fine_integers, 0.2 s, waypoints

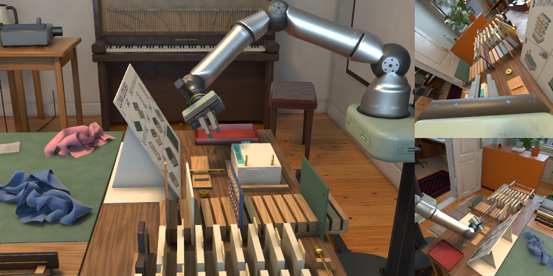R 606 236 141, -22 93 -31, 80 -1 -60, 13. Base. Camera 689 1434 575, -5 -93 -35, -100 6 1
60632,23636,14150,-16158,-10151,-4496,1307,0,0,0

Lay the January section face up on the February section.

65889,33078,13648,-14910,-13563,-8316,1307,-3,50,0
